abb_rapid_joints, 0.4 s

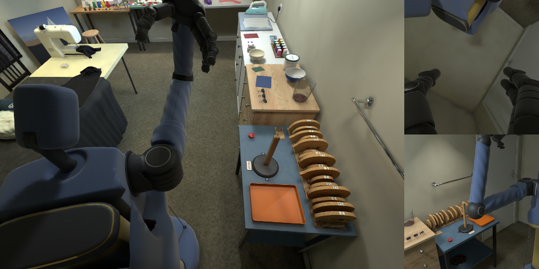R joints 86 15 12 123 9 80 80, 147 -359 860, -91 29 -31, -11 -87 -48, 137, tips 0 -80 176, 15 79 178, -15 79 178. Torso joints 614. Base. Camera -281 -339 1060, 63 -9 -77, -20 -98 -5
MoveAbsJ [85.6,14.5,12.4,122.8,8.9,79.9,80.0], vmax, fine, tool0;
g_MoveTo 136.9;
Set_thumb [0.0,-80.2,176.3];
Set_index [15.2,79.2,178.1];
Set_middle [-15.2,79.1,178.1];
Set_torso [613.9];
Set_base [0.0,0.0,0.0];

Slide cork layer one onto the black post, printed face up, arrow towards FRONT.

MoveAbsJ [88.3,8.1,28.4,122.3,16.7,75.6,80.4], vmax, fine, tool0;
g_MoveTo 137.0;
Set_thumb [0.0,-80.3,176.3];
Set_index [15.2,79.4,177.6];
Set_middle [-15.2,79.4,177.6];
Set_base [-0.1,0.0,0.0];
